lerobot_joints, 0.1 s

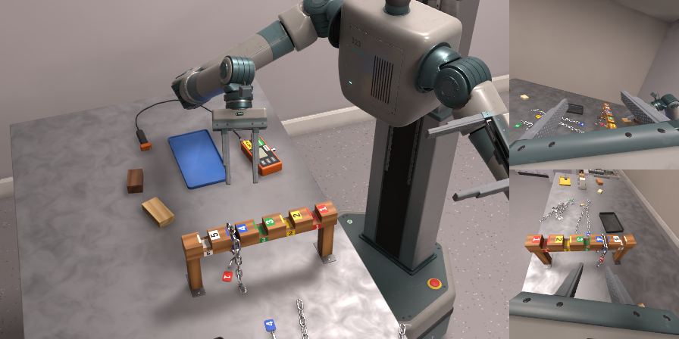R joints 65 21 -49 120 -121 89 25, 606 39 185, 43 55 -72, 81 -59 3, 53. L joints 7 51 64 138 -83 80 30, 421 452 388, 91 -42 -7, -35 -84 41, 128. Torso joints 658. Camera 1346 1004 1247, -48 -59 -65, -77 64 -2
{"right_j1.pos": 65.0, "right_j2.pos": 21.3, "right_j3.pos": -49.0, "right_j4.pos": 120.0, "right_j5.pos": -121.3, "right_j6.pos": 89.4, "right_j7.pos": 24.6, "right_grip.pos": 41, "left_j1.pos": 6.8, "left_j2.pos": 51.0, "left_j3.pos": 64.3, "left_j4.pos": 137.6, "left_j5.pos": -82.9, "left_j6.pos": 79.9, "left_j7.pos": 30.0, "left_grip.pos": 100, "t1.pos": 657.7}

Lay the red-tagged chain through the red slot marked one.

{"right_j1.pos": 62.4, "right_j2.pos": 20.5, "right_j3.pos": -52.1, "right_j4.pos": 113.4, "right_j5.pos": -123.4, "right_j6.pos": 87.6, "right_j7.pos": 22.0, "right_grip.pos": 39, "left_j1.pos": 6.8, "left_j2.pos": 50.9, "left_j3.pos": 64.3, "left_j4.pos": 137.6, "left_j5.pos": -82.9, "left_j6.pos": 79.9, "left_j7.pos": 29.9, "left_grip.pos": 100, "t1.pos": 657.7}
